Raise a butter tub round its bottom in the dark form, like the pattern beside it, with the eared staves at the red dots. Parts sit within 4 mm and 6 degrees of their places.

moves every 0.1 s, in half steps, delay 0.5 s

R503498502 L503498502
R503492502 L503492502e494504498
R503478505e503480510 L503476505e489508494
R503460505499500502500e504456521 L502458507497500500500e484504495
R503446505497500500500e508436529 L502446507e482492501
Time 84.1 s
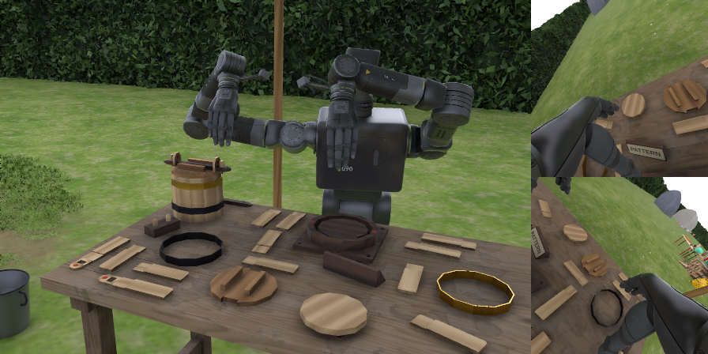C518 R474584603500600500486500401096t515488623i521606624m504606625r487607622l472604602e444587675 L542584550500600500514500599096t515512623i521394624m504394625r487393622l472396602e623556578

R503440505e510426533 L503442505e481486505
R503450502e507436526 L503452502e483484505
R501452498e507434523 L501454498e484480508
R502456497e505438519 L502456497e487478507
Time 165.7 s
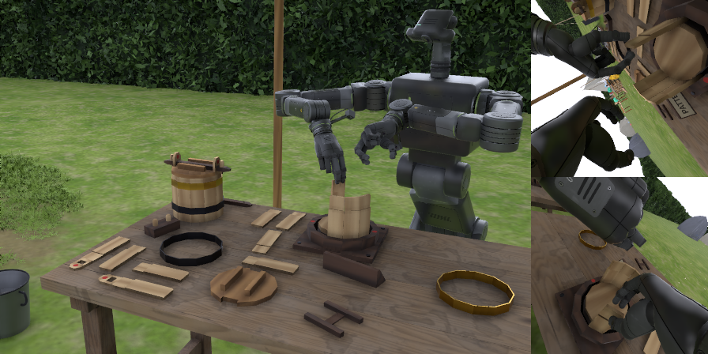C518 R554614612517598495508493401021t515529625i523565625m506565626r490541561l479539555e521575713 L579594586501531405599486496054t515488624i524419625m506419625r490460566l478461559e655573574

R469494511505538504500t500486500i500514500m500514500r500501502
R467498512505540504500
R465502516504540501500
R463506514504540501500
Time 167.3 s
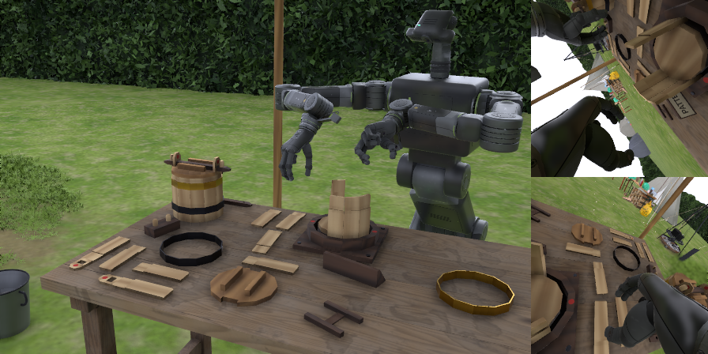C518 R523619623507600493413502450054t515513625i524581625m506582626r490540566l478539559e521573716 L579594586501531405599486496054t515488624i524419625m506419625r490460566l478461559e655573574

R466532514503540502500e502510481
R469532514504538501500
R470530512504538501500
R473528512503540502500
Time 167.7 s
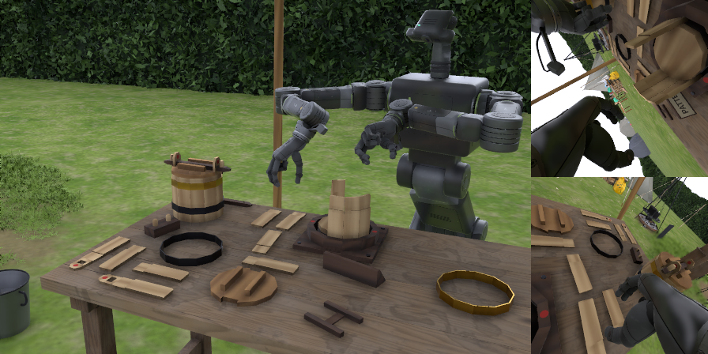C518 R516626626505600495404503473054t515513625i524581625m506582626r490540566l478539559e521575713 L579594586501531405599486496054t515488624i524419625m506419625r490460566l478461559e655573574

R476526511503540502500
R480526510506540502500
R483524509504540501500
R485520506503536502500
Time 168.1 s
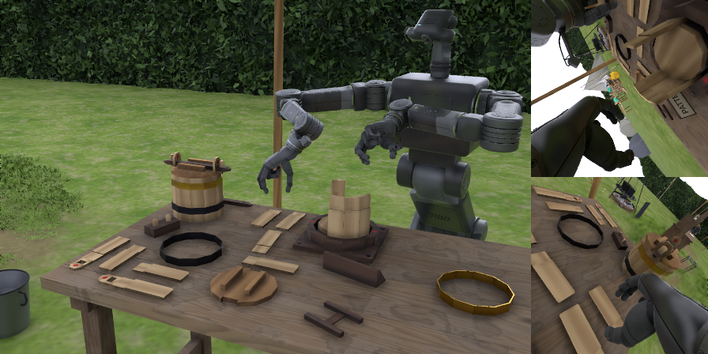C518 R508633629503600496400503501054t515513625i524581625m506582626r490540566l478539559e521577709 L579594586501531405599486496054t515488624i524419625m506419625r490460566l478461559e655573574

R491510505503524502500
R499502502
hold
hold
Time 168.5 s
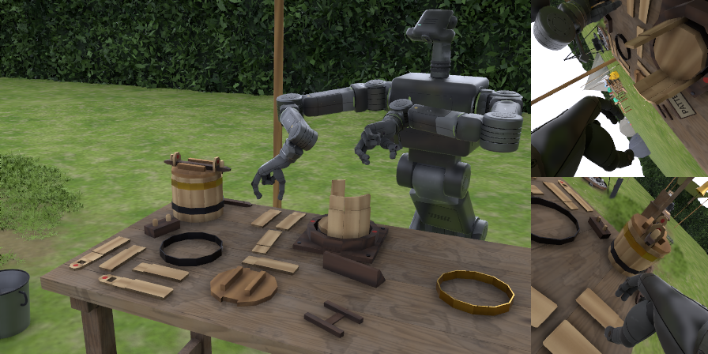C518 R503639631501600499405501530054t515513625i524581625m506582626r490540566l478539559e523581704 L579594586501531405599486496054t515488624i524419625m506419625r490460566l478461559e655573574

hold
hold
R504496498
hold
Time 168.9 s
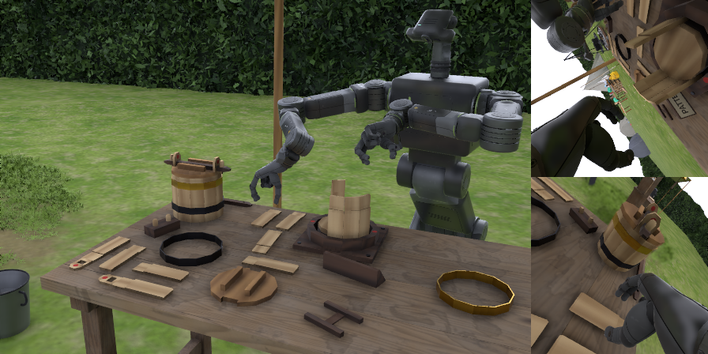C518 R501642632500600500410500543054t515513625i524581625m506582626r490540566l478539559e524583699 L579594586501531405599486496054t515488624i524419625m506419625r490460566l478461559e655573574

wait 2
R502534501498500499500e501508498
R500568500
R502572501
R503550500t500504500i500497500m500497500
R503528500t500510500i500492500m500491500
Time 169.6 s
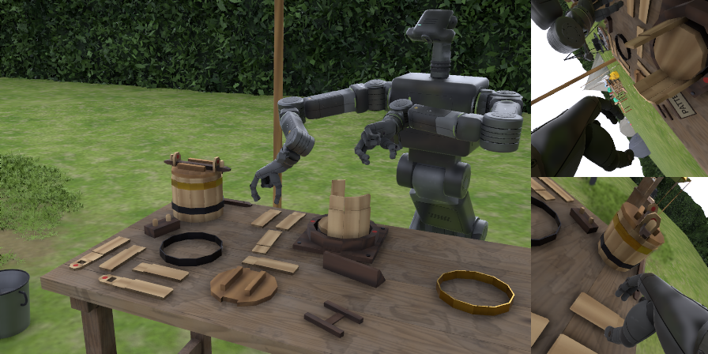C518 R501641632500600500410500543054t515513625i524581625m506582626r490540566l478539559e524583699 L579594586501531405599486496054t515488624i524419625m506419625r490460566l478461559e655573574

R502516501t500513500i500488500m500488500 L504498501
R503508502t500511499i500488500m500488499
Rt500503499i500501500m500500499r500500499
Rt500508498i499501499m500499499r500500497l501500498
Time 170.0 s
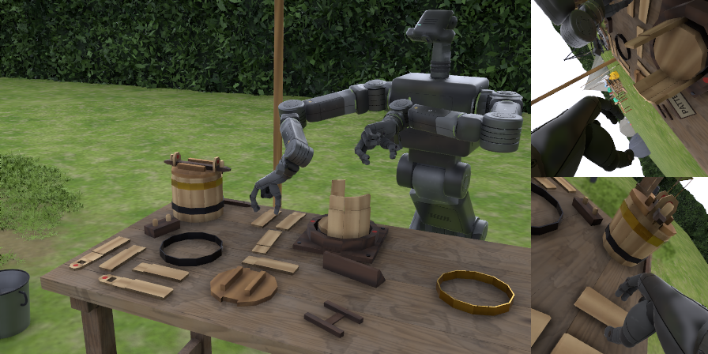C518 R501653631501600500410501543054t515513625i524581625m506582626r490540566l478539559e525588698 L579594586501531405599486496054t515488624i524419625m506419625r490460566l478461559e655573574

Rt501512498i499499499m499498499
R503500500t501510498r500500497l501501497
R502496501t501511498i500494499m500494499r500500497
R502478501l500500498
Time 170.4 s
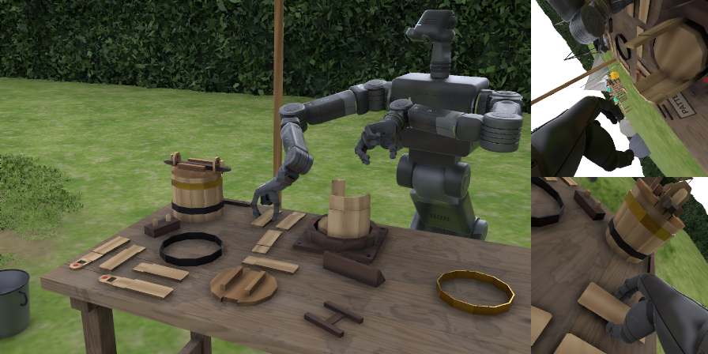C518 R500657632500600499410500543039t515519625i524573626m507573626r490540566l478539559e525589698 L579594586501531405599486496054t515488624i524419625m506419625r490460566l478461559e655573574

R502460501r500500497l500500498
R503454500
R504464501t500510498r500500497l500501498
R503478500
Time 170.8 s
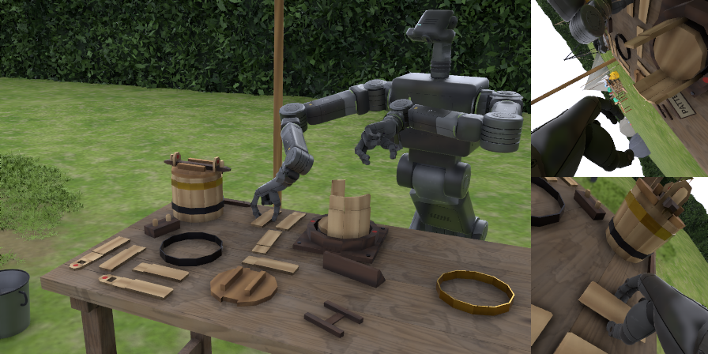C518 R501657631500600500410500543039t515521624i523575625m506575625r490540563l479540556e525589697 L579594586501531405599486496054t515488624i524419625m506419625r490460566l478461559e655573574

Rr499501498l500501498
hold
hold
R510482503493504487500r500501499l500501499e496488512 L501500511508504506500
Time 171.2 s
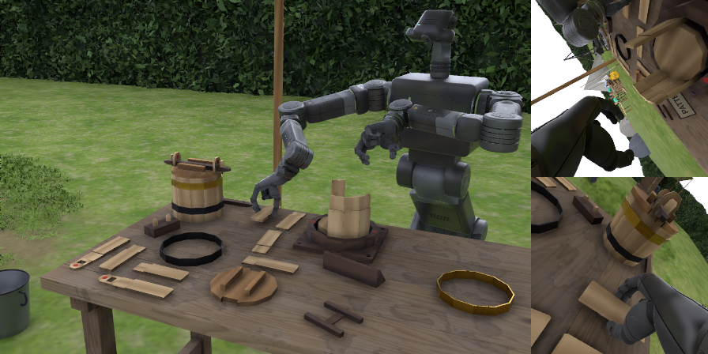C518 R501650632500600499410501543039t515521624i524574625m507574625r491540560l479540554e524586699 L579594586501531405599486496054t515488624i524419625m506419625r490460566l478461559e655573574

R518468509487508475500e492482527 L500504526516510512500
R524460514485512468500 L499508537519514515500
R532466518486514463500r500501499 L500512546519514515500t500497500i500503500m500503500
R536470518486514463500 L496516553517514514500t500491500i500509500m500508500
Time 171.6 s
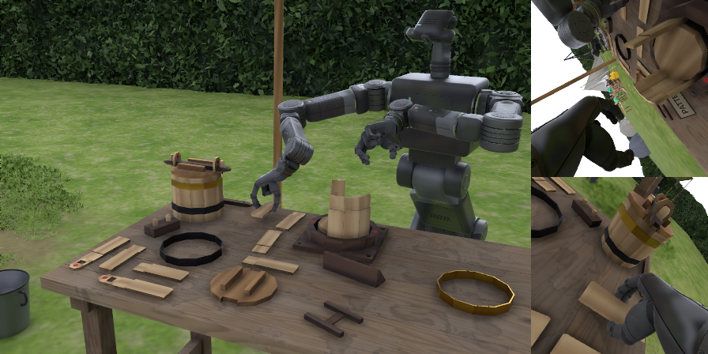C518 R500649631500600500410501543039t515521624i524574625m507574625r490541557l478541552e524586699 L579594586501531405599486496054t515488624i524419625m506419625r490460566l478461559e655573574

R541474519488512463500 L495518562517514514500t500488500i500512500m500512500e487522507
R545476517490512464500 L492518568516514512500t500489500i500512500m500512500
R546478516491512463500 L490520571514514511500t500491500i500505500m500505500
R549482513491512463500 L487522571513512510500t500497500i500504500m500505500
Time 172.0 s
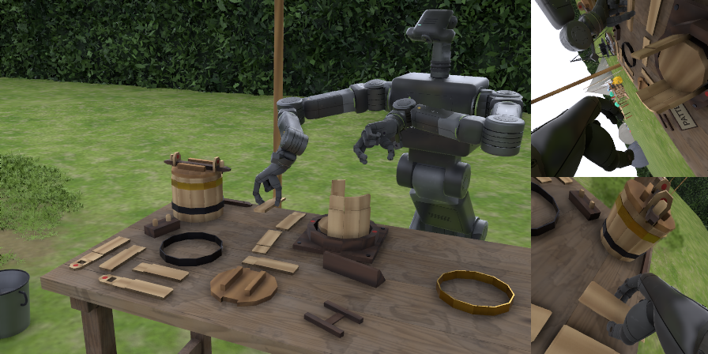C518 R505643633518598491415520548039t515521624i524574625m507574625r490542557l478542551e523583705 L578596592491540409599495488054t515488624i524419625m506419625r490460566l478461559e657577574

R549484505492510461500 L486522570511510509500t500497500
R548486500494508462500 L484520569508510509500t500498499i499503499
R546486493494508462500 L480520568507510508500t500499500i500501500
R545486485495508461500e502506494 L478522567505510507500t500498500i500502500m500501500e459520536
